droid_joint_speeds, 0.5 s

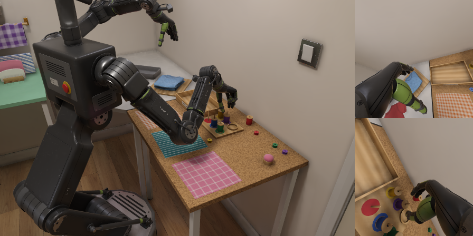R joints 25 32 -6 105 14 -92 8, 517 -385 92, -4 -28 -96, 99 -11 -2, 44, tips 15 17 125, 24 76 125, 6 77 125, -10 40 66, -21 40 59. L joints 111 7 -80 89 73 -98 79, 480 -63 366, 0 0 -100, -100 0 0, 96, tips 15 12 123, 21 -106 124, 4 -106 125, -13 -107 122, -28 -104 102. Torso joints 397. Base. Camera -513 -910 731, 66 53 -52, 62 -78 -1

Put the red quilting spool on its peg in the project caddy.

[0.04, 0.00, 0.00, 0.02, 0.01, -0.05, -0.01, 0.54, 0.000, 0.000, 0.000, 0.000, 0.000, 0.000, 0.000, 0.000, 0.000, 0.000, 0.000, 0.000, 0.000, 0.000, 0.000, 0.00, 0.00, 0.00, 0.00, 0.00, 0.00, 0.00, 0.00, 0.000, 0.000, 0.000, 0.000, 0.000, 0.000, 0.000, 0.000, 0.000, 0.000, 0.000, 0.000, 0.000, 0.000, 0.000, 0.000, 0.000, 0.000, 0.000]
